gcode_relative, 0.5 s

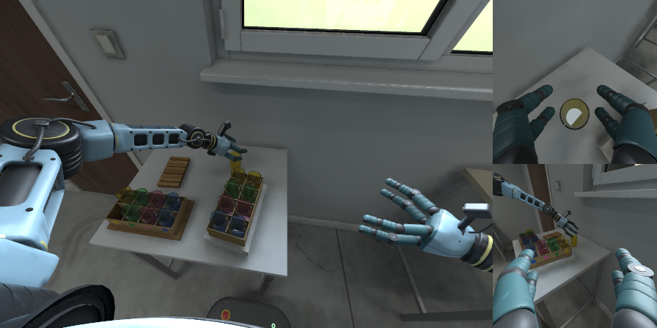R 370 -248 264, 57 79 -22, 81 -58 -2, 112, tips 19 -66 131, 19 66 131, -19 66 131, -19 -66 131. L 644 140 118, 54 -50 -68, -69 -73 0, 61, tips 19 39 131, 19 -39 131, -19 -39 131, -19 39 131. Base. Camera 130 13 626, 65 11 -75, 16 -99 0

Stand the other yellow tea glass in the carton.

T2 G91 G1 X0.3 Y-0.5 Z-21.5 A0.0 B0.3 C0.1 S48.1
T2 M100 (thumb) 0.0 -8.0 -0.5
T2 M100 (index) 0.0 8.3 -0.4
T2 M100 (middle) 0.0 6.7 0.1
T2 M100 (ring) 0.0 -5.7 0.1
